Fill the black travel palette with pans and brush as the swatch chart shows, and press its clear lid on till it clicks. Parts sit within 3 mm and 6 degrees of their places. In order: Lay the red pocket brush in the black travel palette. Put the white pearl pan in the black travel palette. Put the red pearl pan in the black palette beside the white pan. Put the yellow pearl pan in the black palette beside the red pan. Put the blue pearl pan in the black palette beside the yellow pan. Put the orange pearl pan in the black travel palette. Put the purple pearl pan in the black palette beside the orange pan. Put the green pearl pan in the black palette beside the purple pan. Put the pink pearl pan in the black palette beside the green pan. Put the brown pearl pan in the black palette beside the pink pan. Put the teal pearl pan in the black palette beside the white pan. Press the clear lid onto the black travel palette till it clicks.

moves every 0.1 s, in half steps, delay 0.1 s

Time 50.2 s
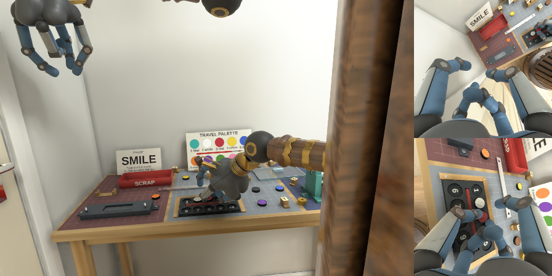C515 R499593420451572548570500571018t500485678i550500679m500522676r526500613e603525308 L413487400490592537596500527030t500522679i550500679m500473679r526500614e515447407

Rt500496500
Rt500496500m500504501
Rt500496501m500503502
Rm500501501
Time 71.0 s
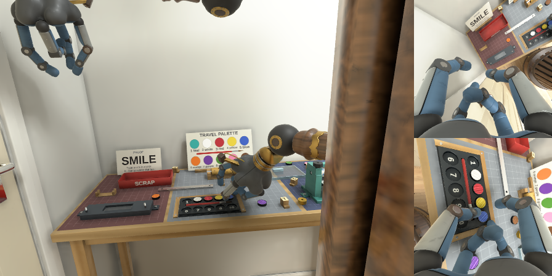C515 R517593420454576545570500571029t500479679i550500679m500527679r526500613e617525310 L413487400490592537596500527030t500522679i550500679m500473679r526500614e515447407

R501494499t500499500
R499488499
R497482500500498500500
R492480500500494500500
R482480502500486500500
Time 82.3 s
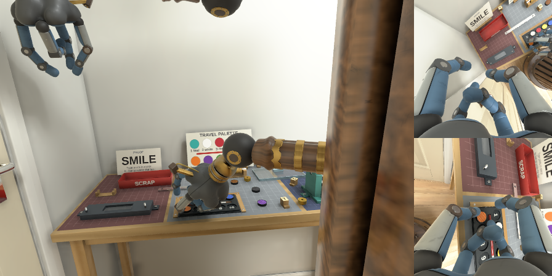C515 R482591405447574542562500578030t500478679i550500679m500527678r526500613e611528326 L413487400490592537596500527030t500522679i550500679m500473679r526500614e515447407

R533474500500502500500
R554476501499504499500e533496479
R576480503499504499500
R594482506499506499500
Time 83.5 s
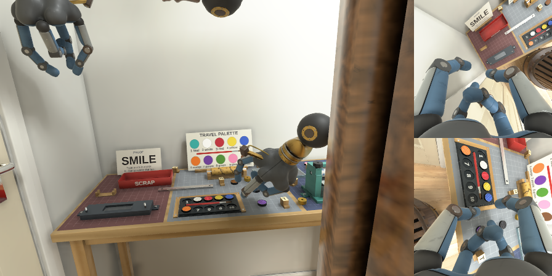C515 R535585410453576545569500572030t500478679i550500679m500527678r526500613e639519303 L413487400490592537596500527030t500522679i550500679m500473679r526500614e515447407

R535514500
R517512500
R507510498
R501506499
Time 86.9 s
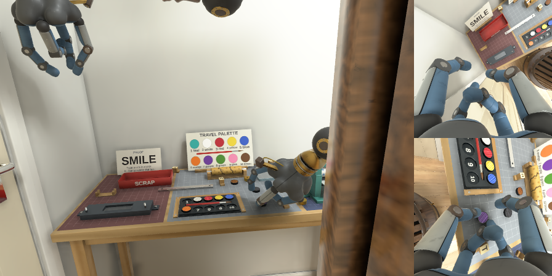C515 R543594411454577545570500572024t500482678i550500679m500525678r526500613e641518302 L413487400490592537596500527030t500522679i550500679m500473679r526500614e515447407

Rt500505499m500495498
Rt500506498m500496498
Rt500505499m499495498
Rt500505499
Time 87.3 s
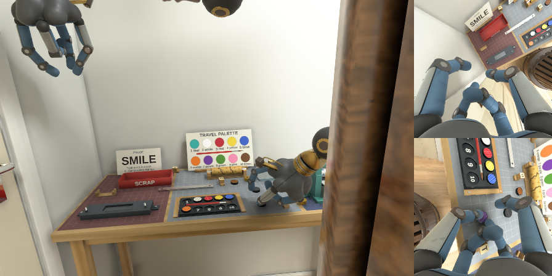C515 R543594411454577545570500572013t500487677i550500679m500520676r526500613e641518302 L413487400490592537596500527030t500522679i550500679m500473679r526500614e515447407

hold
Rt500506497
hold
hold
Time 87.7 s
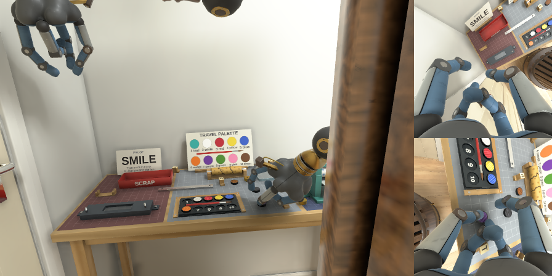C515 R543594411454577545570500572012t500489678i550500679m499520676r526500613e641518302 L413487400490592537596500527030t500522679i550500679m500473679r526500614e515447407

hold
R501498499
R501494499
R499488499
R494484497
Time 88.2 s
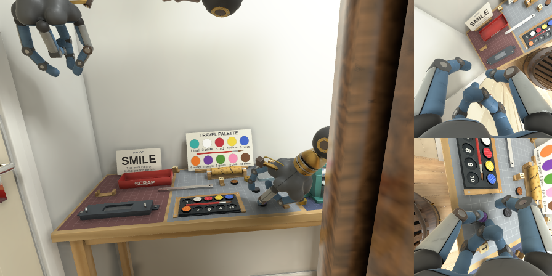C515 R543593411454577545570500572012t500489678i550500679m499521676r526500613e641518302 L413487400490592537596500527030t500522679i550500679m500473679r526500614e515447407

R486480498
R465478497500498500500e489508514
R442476495500496500500e479514525
R419478492500494500500e464520532
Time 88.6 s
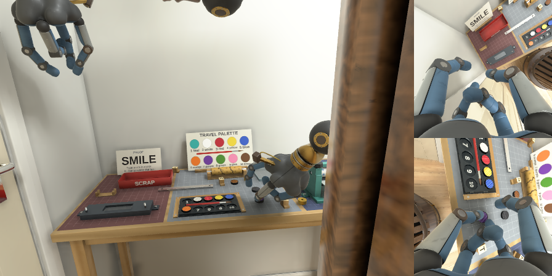C515 R539590411454577545569500572012t500489678i550500679m499521677r526500613e640518302 L413487400490592537596500527030t500522679i550500679m500473679r526500614e515447407

R405482490500494500500e453524538
R395486489500494500500e448524544
R395490489500494500500e446522548
R395494489500494500500
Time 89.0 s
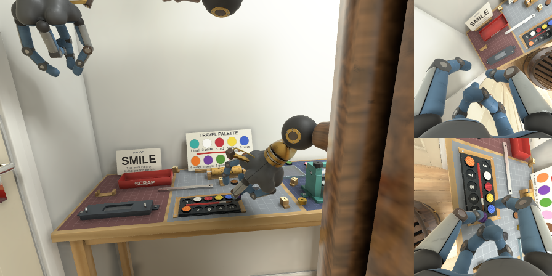C515 R519586409452577543566500575012t500489678i550500679m499521677r526500613e631523310 L413487400490592537596500527030t500522679i550500679m500473679r526500614e516447407

R401498489500494500500
R413502490499494501500
R432506491
R456510494
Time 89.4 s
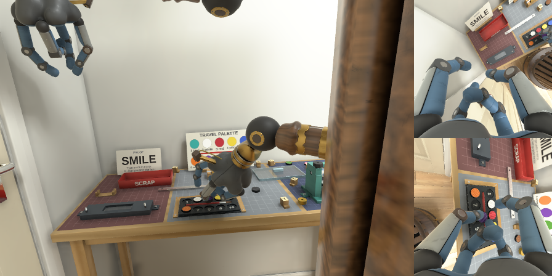C515 R497586407451577540563500578012t500489678i550500679m499521677r526500613e619527320 L413487400490592537596500527030t500522679i550500679m500473679r526500614e516447407

R477510495501498501500
R493510496
R499506499
R501504499
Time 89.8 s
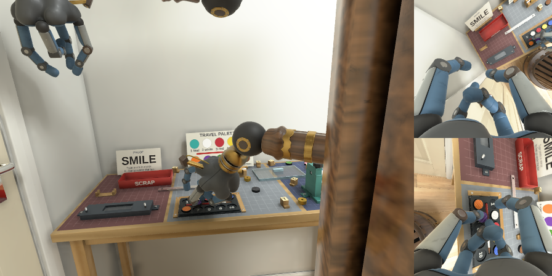C515 R491588406450577540562500578012t500489678i550500679m499521677r526500613e615527323 L413487400490592537596500527030t500522679i550500679m500473679r526500614e515447407

R501502499
hold
hold
R504502498
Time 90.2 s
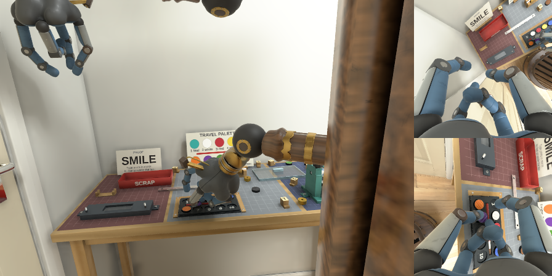C515 R491589406450577540562500578012t500489678i550500679m499521677r526500613e615527323 L413487400490592537596500527030t500522679i550500679m500473679r526500614e515447407

R504508498
R504510498
R501510499
R501508499
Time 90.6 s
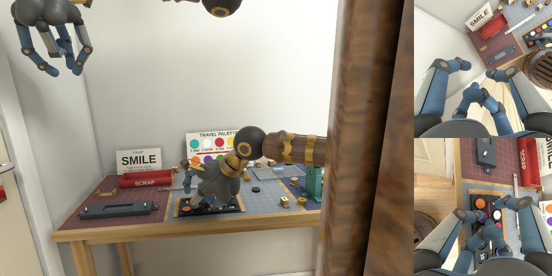C515 R491591406450577540562500578012t500489678i550500679m499521677r526500613e615527323 L413487400490592537596500527030t500522679i550500679m500473679r526500614e515447407

R501506499
R501504499
R501504499
hold
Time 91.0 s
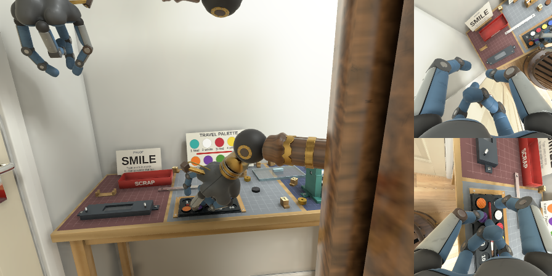C515 R491592406450577540562500578012t500489678i550500679m499521677r526500613e615527323 L413487400490592537596500527030t500522679i550500679m500473679r526500614e515447407

hold
hold
Rt500496500i497500501m500503500
hold
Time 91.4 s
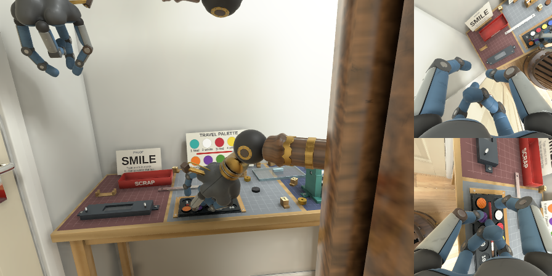C515 R491593406450577540562500578012t500489678i550500679m499521677r526500613e615527323 L413487400490592537596500527030t500522679i550500679m500473679r526500614e515447407

hold
Rt500496500i497500501m500503500
Rt500496500m500505502
Rt500495501i497500501m501504502
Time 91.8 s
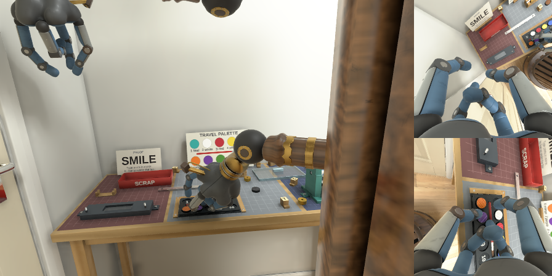C515 R491593406450577540562500578021t500484677i546500680m499524676r526500613e615527323 L413487400490592537596500527030t500522679i550500679m500473679r526500614e515447407

Rt500495501i497500500m501502501
Ri496500500m500501501
Ri496500500m500500501
Ri496500500
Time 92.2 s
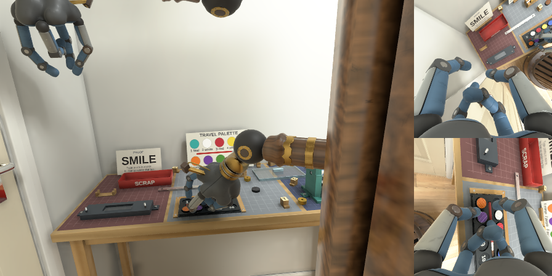C515 R491593406450577540562500578029t500478678i543500681m500527678r526500613e615527323 L413487400490592537596500527030t500522679i550500679m500473679r526500614e515447407

Ri495500499
Ri495500499
R501498499i495500499
R501494499i495500499
R501488499i496500499
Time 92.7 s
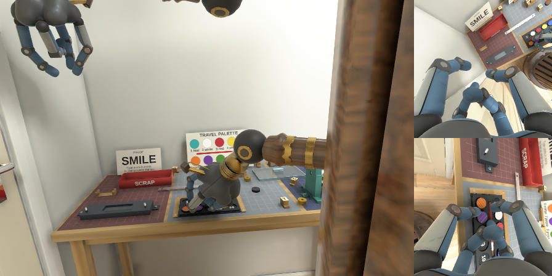C515 R491592406450577540562500578030t500478678i536500680m500527679r526500613e615527323 L413487400490592537596500527030t500522679i550500679m500473679r526500614e515447407

R503480500
R509472505
R527464520500504500500
R548462537500508500500i499500500
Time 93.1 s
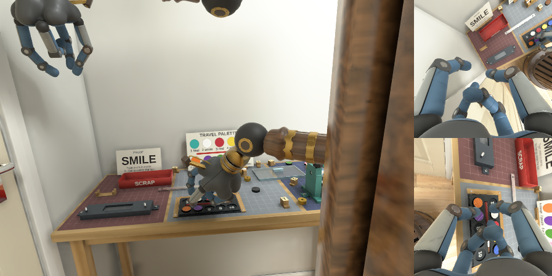C515 R493588407450577540562500578029t500478678i533500679m500527679r526500613e615527323 L413487400490592537596500527030t500522679i550500679m500473679r526500614e515447407

R564464552500512500500
R573468563501514501500
R578472566501514501500
R581476566500514500500
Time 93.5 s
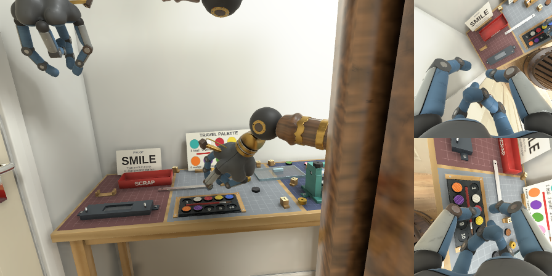C515 R507580420453576545569500572029t500478678i532500679m500527679r526500613e618527320 L413487400490592537596500527030t500522679i550500679m500473679r526500614e515447407

R580480567500514500500e507500504
R580482570503514500500
R580486567503514500500
R583488567501514501500
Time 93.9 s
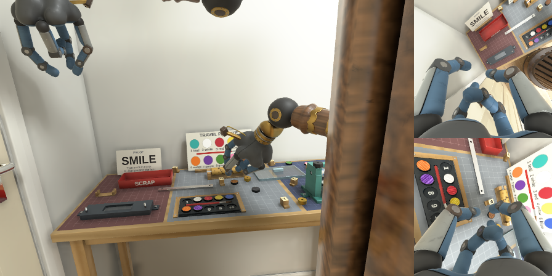C515 R524576435458576549576500565029t500478678i532500679m500527679r526500613e620527319 L413487400490592537596500527030t500522679i550500679m500473679r526500614e515447407

R580488567501514501500
R581490568501514499500
R581494568501514499500
R581496568503514500500
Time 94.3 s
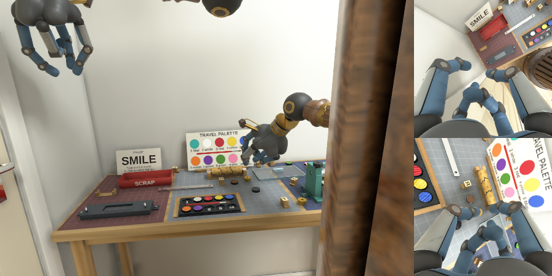C515 R542574451462575554582500557029t500478678i532500679m500527679r526500613e619527321 L413487400490592537596500527030t500522679i550500679m500473679r526500614e515447407

R581498568503514500500
R581498568500514500500
R581502566500514500500
R581504566501512499500
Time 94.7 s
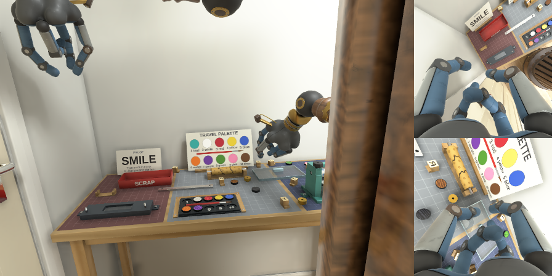C515 R560574467468575558588501548029t500478678i532500679m500527679r526500613e615528325 L413487400490592537596500527030t500522679i550500679m500473679r526500614e515447407

R580510567501512499500
R580514567503512500500
R578520566503512500500
R574528562500510500500
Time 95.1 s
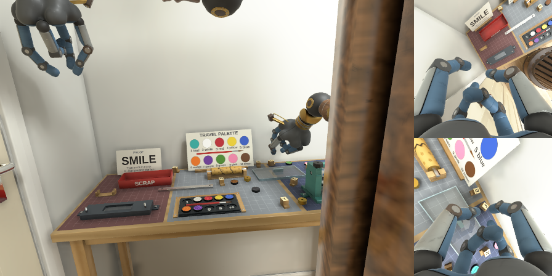C515 R577577482473574561591500541029t500478678i532500679m500527679r526500613e611528334 L413487400490592537596500527030t500522679i550500679m500473679r526500614e515447407

R561536549500506500500
R545540534501504499500
R525534518
R509524505
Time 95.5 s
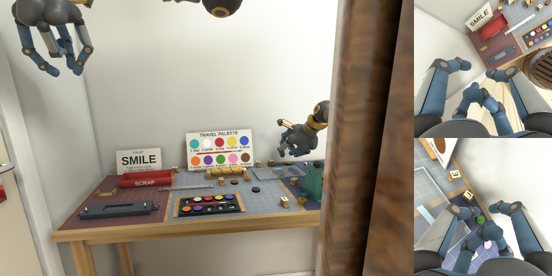C515 R589586492475574562593500537029t500478678i532500679m500527679r526500613e607528343 L413487400490592537596500527030t500522679i550500679m500473679r526500614e515447407

R501514499
R500508497
R500504497
R500502497
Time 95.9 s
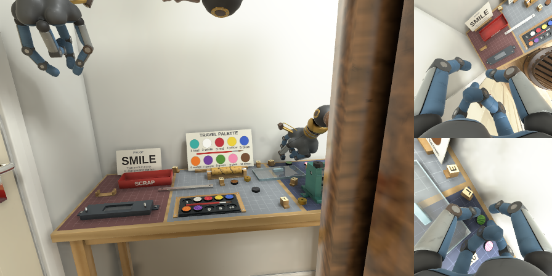C515 R590589493475574562593500537029t500478678i532500679m500527679r526500613e607528345 L413487400490592537596500527030t500522679i550500679m500473679r526500614e515447407

hold
hold
R499498499
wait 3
R504500498
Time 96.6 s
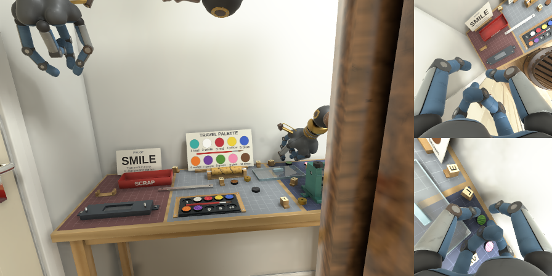C515 R590589493476574562593500537029t500478678i532500679m500527679r526500613e607528345 L413487400490592537596500527030t500522679i550500679m500473679r526500614e515447407

R510502498
R511504500
R508504500
R506506500
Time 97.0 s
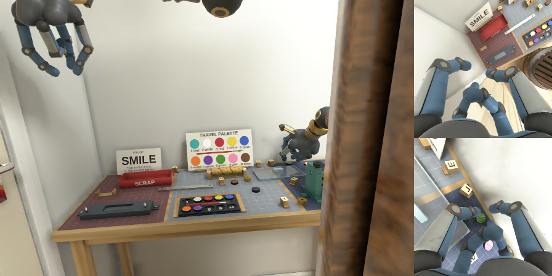C515 R592590493476574562593500537029t500478678i532500679m500527679r526500613e607528345 L413487400490592537596500527030t500522679i550500679m500473679r526500614e515447407

R504508498
R501510499
R500512497
R500510497
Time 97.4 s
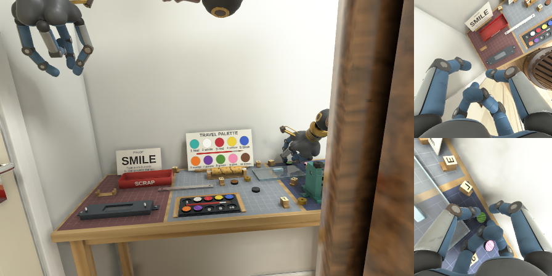C515 R592593493476574562593500537029t500478678i532500679m500527679r526500613e607528345 L413487400490592537596500527030t500522679i550500679m500473679r526500614e515447407

R500504497
R499500499
hold
hold
R500498497
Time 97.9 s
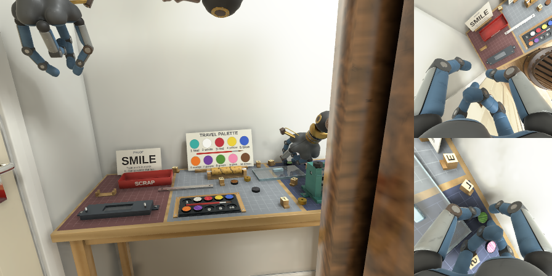C515 R592594493476574562593500537029t500478678i532500679m500527679r526500613e607528346 L413487400490592537596500527030t500522679i550500679m500473679r526500614e515447407

Rt500503501m500497500
Rt500505500m500494498
Rm500494497
Rt500506498m500494497
Rt500507498m500494497
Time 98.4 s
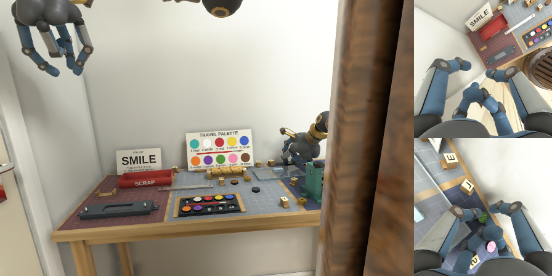C515 R592594493476574562593500537019t500483678i532500679m500522677r526500613e607528345 L413487400490592537596500527030t500522679i550500679m500473679r526500614e515447407

Rt500507498
Rt500506498m500494497
Rt500507497
Rt500508496
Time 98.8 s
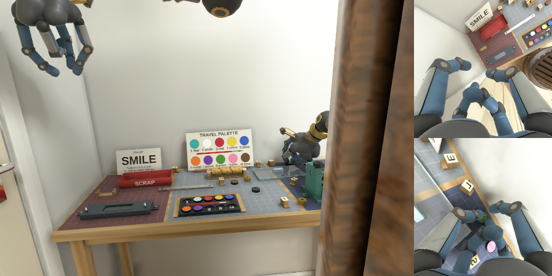C515 R592594493476574562593500537013t500488678i532500679m500520676r526500613e607528345 L413487400490592537596500527030t500522679i550500679m500473679r526500614e515447407

hold
Rt500506496m500492496
Rt500505497
hold
hold
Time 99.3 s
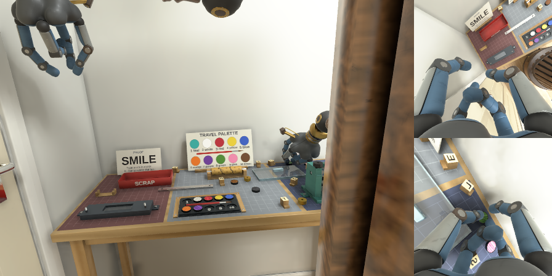C515 R592594493476574562593500537013t500489677i532500679m500521677r526500613e607528345 L413487400490592537596500527030t500522679i550500679m500473679r526500614e515447407

hold
R499496499
R499492499
R499486499
R500478497
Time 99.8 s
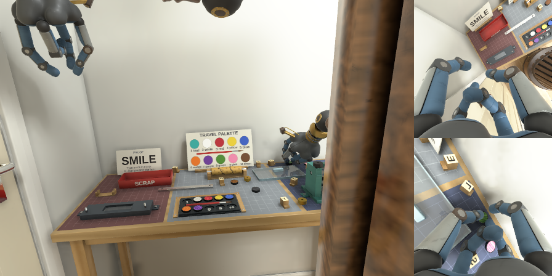C515 R592593493476574562593500537013t500489677i532500679m500521677r526500613e607528345 L413487400490592537596500527030t500522679i550500679m500473679r526500614e515447407

R498470496
R490454488500498500500
R477440478500496500500
R458436460500492500500
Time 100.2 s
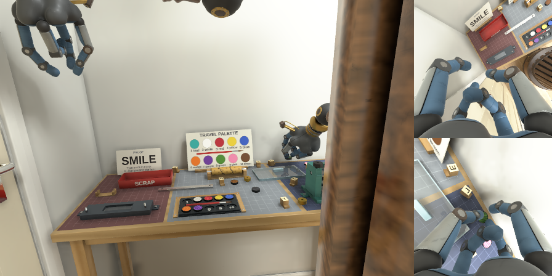C515 R591585491475574562593500537013t500489677i532500679m500521677r526500613e607528344 L413487400490592537596500527030t500522679i550500679m500473679r526500614e515447407

R439440445500488500500
R430452434500486500500
R424464429500486500500
R423476427501486501500
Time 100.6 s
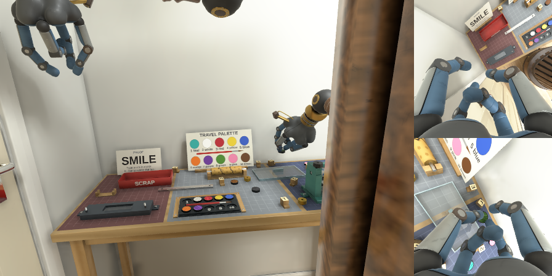C515 R578574479470574560589499545013t500489677i532500679m500521677r526500613e610528335 L413487400490592537596500527030t500522679i550500679m500473679r526500614e515447407

R420482427500484503500e526498461
R419488426499484501500
R420494427500484500500
R421500426500486500500
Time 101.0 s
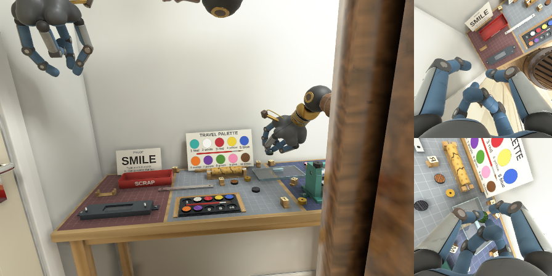C515 R560570463464574556584500555013t500489677i532500679m500521677r526500613e616528325 L413487400490592537596500527030t500522679i550500679m500473679r526500614e515447407

R420502424499486501500
R419504426499484501500
R420506427501484501500
R421508426501486501500
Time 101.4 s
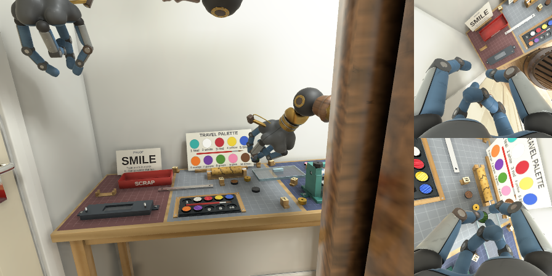C515 R543571447458574552577500563013t500489677i532500679m500521677r526500613e620527318 L413487400490592537596500527030t500522679i550500679m500473679r526500614e515447407

R423512424499486501500
R423514427499486501500
R423518427500486500500e508498500
R423522427500488500500e507500504
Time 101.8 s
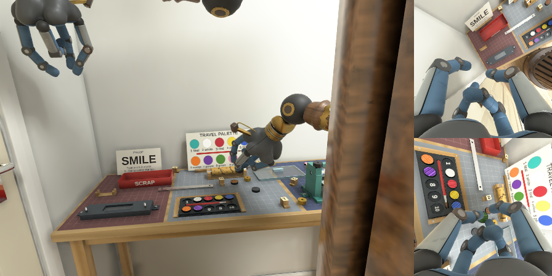C515 R526574431453574547571500571013t500489677i532500679m500521677r526500613e622526314 L413487400490592537596500527030t500522679i550500679m500473679r526500614e515447407

R423524427500488500500
R424528429499488501500
R426532433499490501500
R439536442500492500500
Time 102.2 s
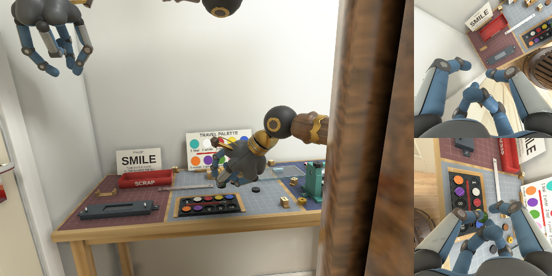C515 R509580415449574543564500576013t500489677i532500679m500521677r526500613e623526315 L413487400490592537596500527030t500522679i550500679m500473679r526500614e515447407

R453534453
R471528470
R487522485
R497514494
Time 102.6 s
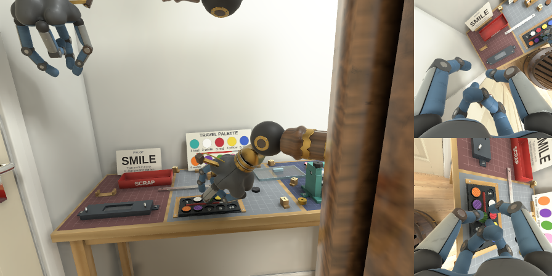C515 R500587406448574542563499578013t500489677i532500679m500521677r526500613e621526316 L413487400490592537596500527030t500522679i550500679m500473679r526500614e515447407

R500508497
R501504499
R501502499
hold
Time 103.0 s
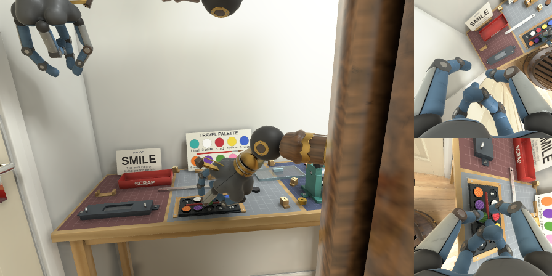C515 R500589406448574542562500578013t500489677i532500679m500521677r526500613e621526316 L413487400490592537596500527030t500522679i550500679m500473679r526500614e515447407

hold
R503502500
R504506501
R503510500
R501510499
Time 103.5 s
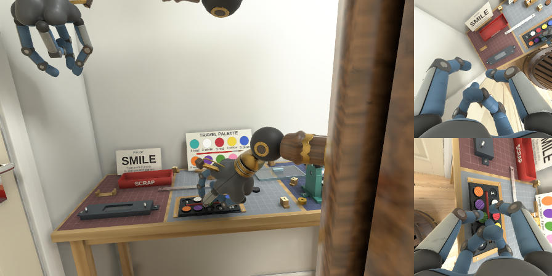C515 R500590406448574542562500578013t500489677i532500679m500521677r526500613e621526316 L413487400490592537596500527030t500522679i550500679m500473679r526500614e515447407

R501508499
R501506499
R501504499
hold
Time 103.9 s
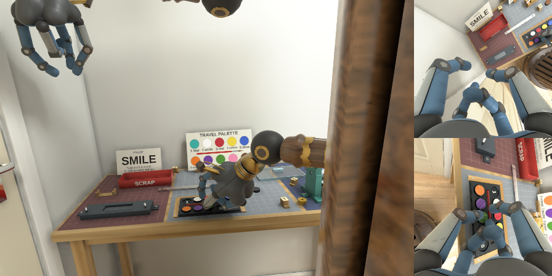C515 R500592406448574542562500578013t500489677i532500679m500521677r526500613e620526316 L413487400490592537596500527030t500522679i550500679m500473679r526500614e515447407

R501500499
hold
hold
Rt500496500i503500500m500503500
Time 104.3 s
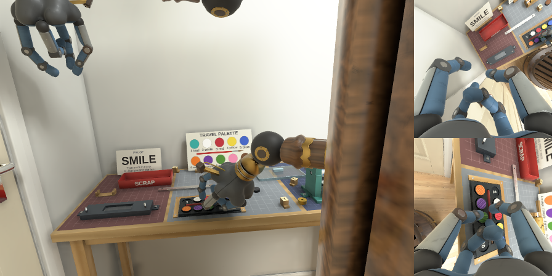C515 R500593406448574542562500578012t500489677i532500679m500521677r526500613e620526316 L413487400490592537596500527030t500522679i550500679m500473679r526500614e515447407

hold
hold
Rt500496501i503500500m500503500
Rt500495501m500505502
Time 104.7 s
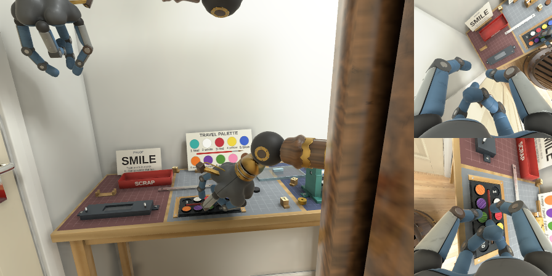C515 R500593406448574542562500578019t500485677i535500679m500523677r526500613e620526316 L413487400490592537596500527030t500522679i550500679m500473679r526500614e515447407

Rt500495501i503500500m500504502
Rt500495501
Ri503500500
hold
Ri503500499
